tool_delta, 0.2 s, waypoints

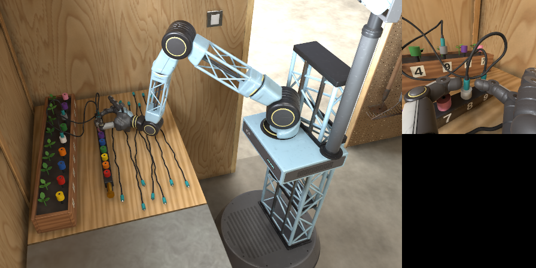R -471 1119 1396, -96 6 26, 26 1 96, 23, tips 0 -25 158, 30 120 161, 0 21 160, -30 119 161. Base. Camera 2073, 1 66 75, 100 -2 0

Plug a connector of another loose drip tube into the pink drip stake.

R506500483500498500518t500490501i500505496m500510500r500505495 B500500500
